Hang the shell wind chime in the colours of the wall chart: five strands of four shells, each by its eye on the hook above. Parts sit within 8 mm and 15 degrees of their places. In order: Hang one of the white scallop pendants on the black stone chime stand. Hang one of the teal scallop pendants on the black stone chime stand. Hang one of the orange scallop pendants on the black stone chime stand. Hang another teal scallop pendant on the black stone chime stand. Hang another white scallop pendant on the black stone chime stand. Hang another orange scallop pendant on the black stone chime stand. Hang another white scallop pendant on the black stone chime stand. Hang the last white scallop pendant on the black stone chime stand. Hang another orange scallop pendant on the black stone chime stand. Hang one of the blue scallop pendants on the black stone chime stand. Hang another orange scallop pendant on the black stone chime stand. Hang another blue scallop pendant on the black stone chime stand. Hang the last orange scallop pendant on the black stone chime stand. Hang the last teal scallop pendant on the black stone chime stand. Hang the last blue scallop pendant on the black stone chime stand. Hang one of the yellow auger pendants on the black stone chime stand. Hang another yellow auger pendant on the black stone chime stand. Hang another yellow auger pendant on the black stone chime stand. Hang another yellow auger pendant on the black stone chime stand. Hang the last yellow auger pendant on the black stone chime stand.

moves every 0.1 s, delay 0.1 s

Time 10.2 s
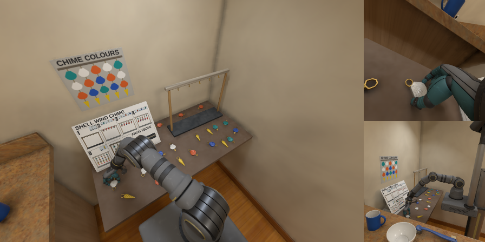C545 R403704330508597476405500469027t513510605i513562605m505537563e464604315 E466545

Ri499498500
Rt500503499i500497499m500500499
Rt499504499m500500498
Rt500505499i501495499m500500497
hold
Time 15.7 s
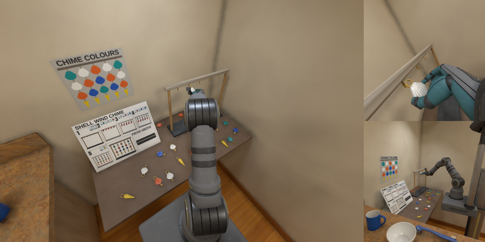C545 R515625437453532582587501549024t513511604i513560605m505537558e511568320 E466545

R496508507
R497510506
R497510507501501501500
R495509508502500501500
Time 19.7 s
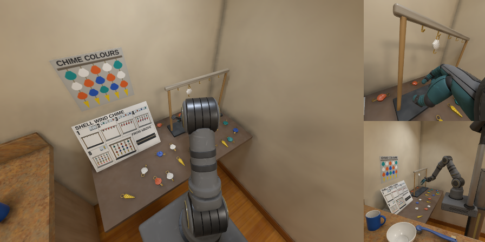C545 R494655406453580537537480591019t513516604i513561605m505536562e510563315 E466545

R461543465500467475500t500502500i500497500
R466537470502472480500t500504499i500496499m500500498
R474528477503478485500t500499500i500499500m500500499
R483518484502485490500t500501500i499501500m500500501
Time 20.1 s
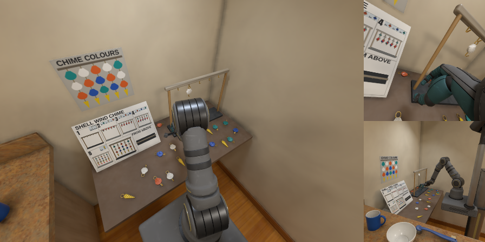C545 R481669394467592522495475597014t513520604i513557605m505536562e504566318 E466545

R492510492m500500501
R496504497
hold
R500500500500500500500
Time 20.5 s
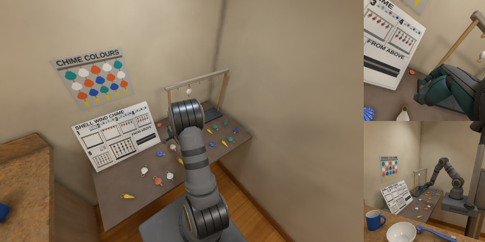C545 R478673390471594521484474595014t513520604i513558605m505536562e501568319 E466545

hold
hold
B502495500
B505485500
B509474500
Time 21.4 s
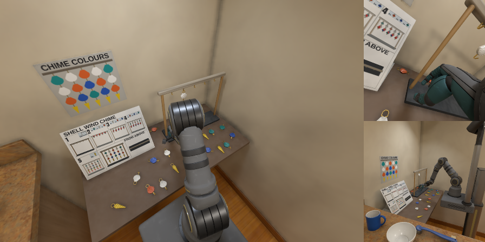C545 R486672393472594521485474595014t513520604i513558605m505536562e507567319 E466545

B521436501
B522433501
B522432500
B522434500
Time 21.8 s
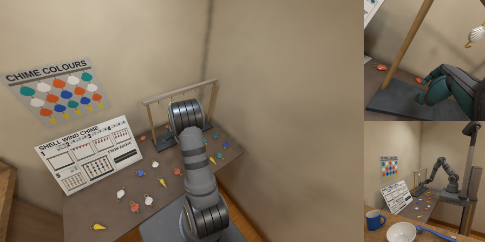C545 R484673391472594521484474595014t513520604i513558605m505536562e505569316 E466545

B521437500
B520442500
B517449500
B514457500
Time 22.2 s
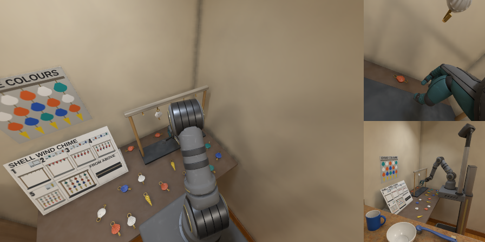C545 R481671396471594521484474595014t513520604i513558605m505536562e503566324 E466545

B511467500
B508477500
B504488501
hold
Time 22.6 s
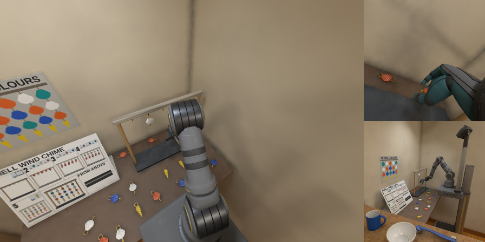C545 R480670393471594521484474595014t513520604i513558605m505536562e501565320 E466545

hold
hold
hold
hold
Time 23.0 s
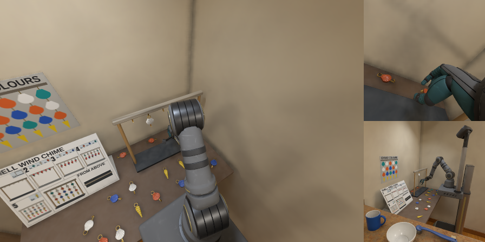C545 R480670393472594521484474595014t513520604i513558605m505536562e502565321 E466545

E512502
E538505
E570510
E592513
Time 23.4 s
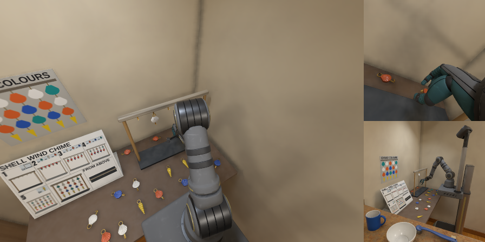C545 R486670393472594522488474596014t513520604i513558605m505536562e506565321 E473546

E595513
E574510
hold
hold
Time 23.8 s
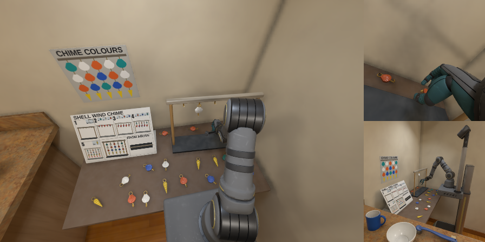C548 R546669387482594531524474594014t513520604i513558605m505536562e538564312 E491548

hold
hold
hold
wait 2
R492503503499495497500
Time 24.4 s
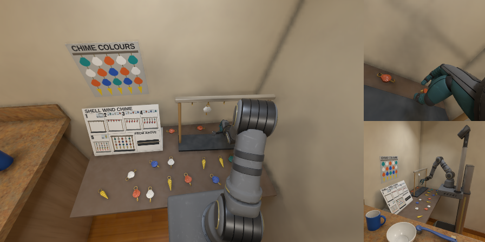C549 R557675385484594532530474592014t513520604i513558605m505536562e545570311 E493549

R483507507499490494500
R469513513498482489500
R458518518498477485500
R448523522499473480500
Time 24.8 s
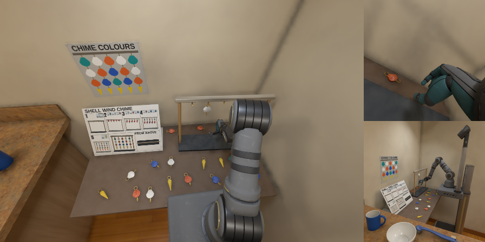C549 R551678388488595528515474595014t513520604i512558605m505536562e543572313 E493549

R442527525501471476500
R439528525503468475500
R438527524505466476500
R439524522506464478500
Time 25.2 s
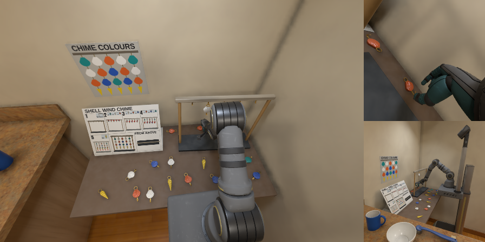C549 R533687396504596528475474593014t513520604i512558605m505536562e533580320 E493549

R440521520507462480500
R443516518506461483500
R446512515505460486500e493524510
R451508512504461488500
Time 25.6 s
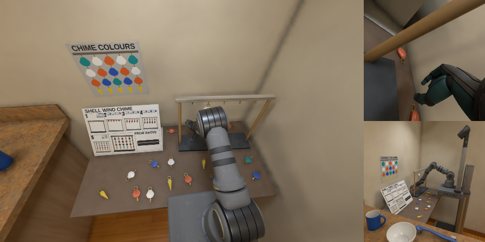C549 R513694403512592538432479571014t513520604i512558605m505536562e524589324 E493549

R455505509503461490500
R458502508501463491500
R460500507500464491500
R463499506499465491500
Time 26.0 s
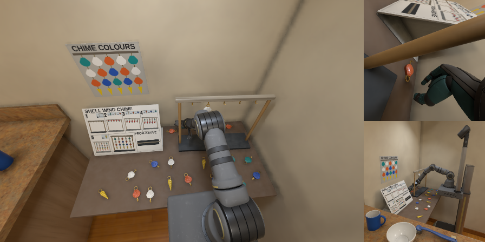C549 R497696407504589545406488533014t513520604i512558605m505536562e524597327 E493549

R466499504499467491500
R472500502498473492500
R479501501498481494500
R488501501499489496500
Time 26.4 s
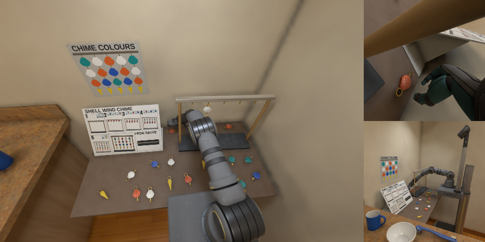C549 R485695408497590544400498498014t513520604i512558605m505536562e519606328 E493549

hold
hold
hold
hold
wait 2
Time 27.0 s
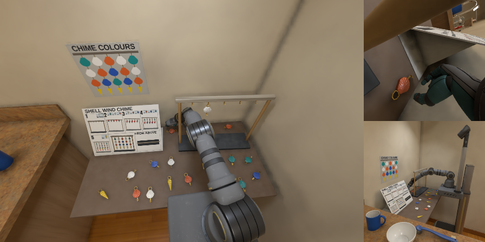C549 R483696409497590543400500491014t513520604i512558605m505536562e518610328 E493549

hold
R501499499
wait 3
R501508502499500501500
R501517504
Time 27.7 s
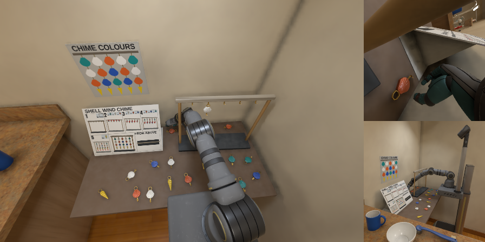C549 R483696408497590543400500491014t513520604i512558605m505536562e518609328 E493549

R501524505
R501523505
R501519504
R501514503
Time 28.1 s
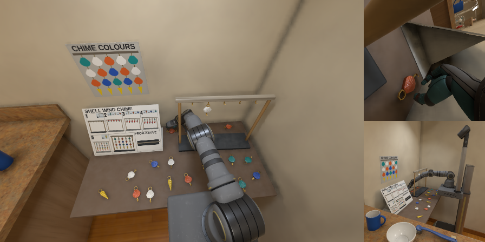C549 R483702410496591542400500491014t513520604i512558605m505536562e519618329 E493549

R500510502
R500506501
R500503498
R501501495
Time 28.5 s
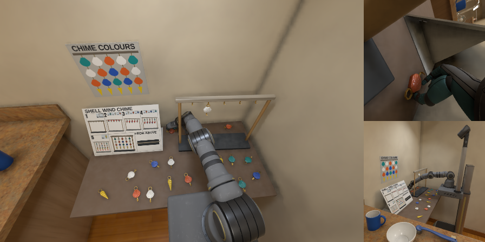C549 R483706411496591542400500491014t513520604i512558605m505536562e520623329 E493549

R501500491
R502499488
R502499486
R502499486
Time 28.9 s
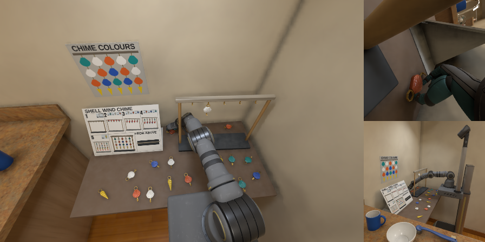C549 R483707408496591542400500491014t512520604i512558605m505536562e519620329 E493549

R501500489
R501499492
R500497496
R501494500
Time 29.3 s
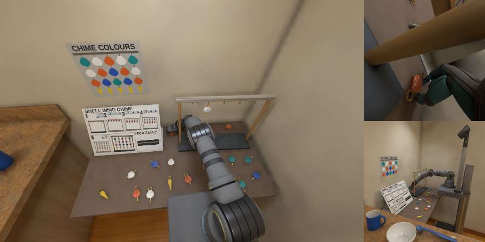C549 R484707404496591542400500491014t512520604i512558605m505536562e518614329 E493549

R501488501
R501483501
R500480499
R501482498
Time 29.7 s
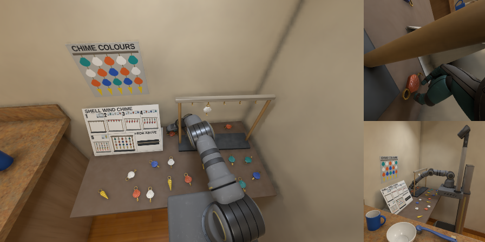C549 R484703404496591542400500491014t513520604i512558605m505536562e518610328 E493549

R501487498
R501493499
hold
hold
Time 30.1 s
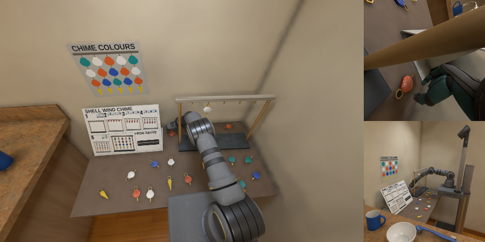C549 R484699404496591542400500491014t513520604i512558605m505536562e518607328 E493549

R507499502503502502500t500497500i500503500
R516499505506506504500t500491500i500509500
R526499507510511506500t500488500i500512500
R534499507513515507500i500509500
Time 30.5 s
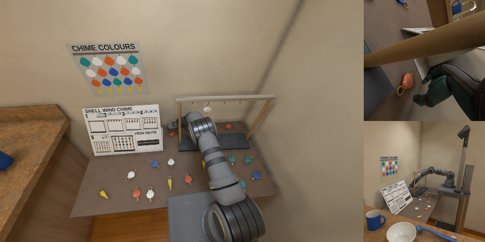C549 R487699405495589546400497495022t513515604i513564605m505536562e519606328 E493549

R539498506515519506500
R544496503515523505500
R552492498512526502500
R560488492508528499500
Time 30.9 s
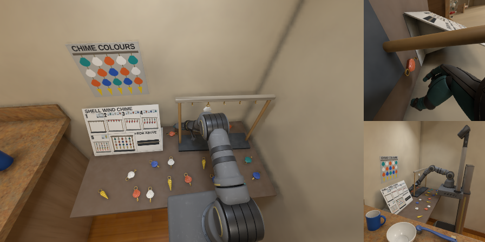C549 R499698407501580560402489516033t513508604i513571605m505536562e528601329 E493549

R568484485501529497500
R573482478495529496500
R575482471489527498500
R575485466485524500500
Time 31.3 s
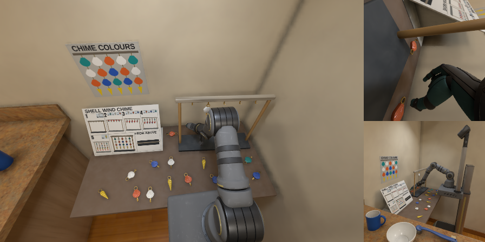C549 R523693401523579557412492547033t513508604i513571605m505536562e533590326 E493549

R575488462484522502500
R574490458485519503500
R573492455487516504500e534478479
R572494453489512505500e536483479
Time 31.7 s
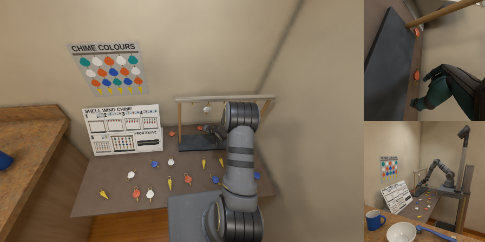C549 R548689388533587536427500568033t513508604i513571605m505536562e541579319 E493549

R572497451491510506500
R571499450494508505500
R571502448496507504500
R569505448498506503500
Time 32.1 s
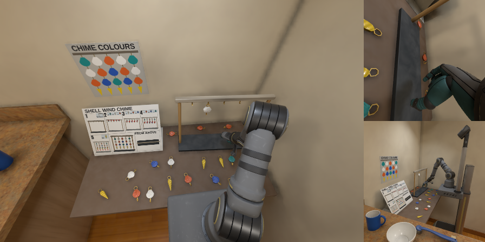C549 R572688371531592524435502576033t513508604i513571605m505536562e554574312 E493549

R565511451500506502500
R558515456501506501500
R545518467
R533518477501503499500
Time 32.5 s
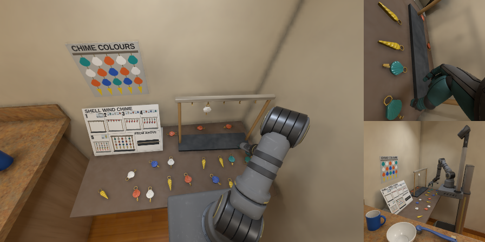C549 R593691355530593522440501580033t513508604i513571605m505536562e564576309 E493549

R518513488
hold
hold
hold
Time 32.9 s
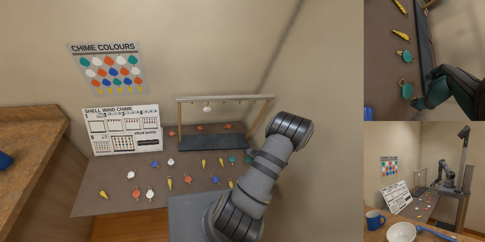C549 R599695350531592522442500581033t513508604i513571605m505536562e570580309 E493549

hold
hold
hold
R499500501
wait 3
R501510501501500501500
R503519502
R504526502
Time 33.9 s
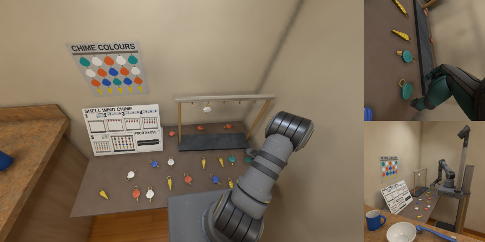C549 R599696350531592522442500581033t513508604i513571605m505536562e570581309 E493549

R504525503500501500500
R502520503
R502515502
R501509501
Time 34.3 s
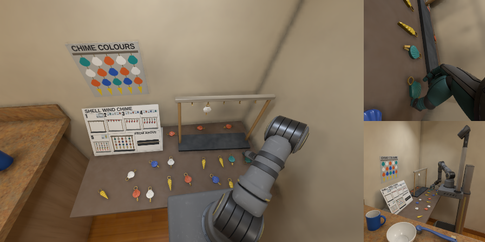C549 R600705351531592522442500582033t513508604i513571605m505536562e574589312 E493549

hold
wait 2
Rt500504500i500497500
Rt500506500i500495500
hold
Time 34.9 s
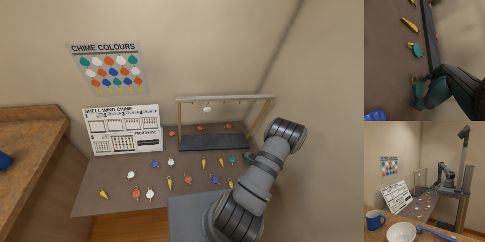C549 R601707351531592522443500582032t512508604i513570605m505536562e574590312 E493549

Rt500505500i500495500
Rt500504500i500495500
Rt500504500i500495500
Rt501500500i500499500
Rt501503500i501496500m500500499
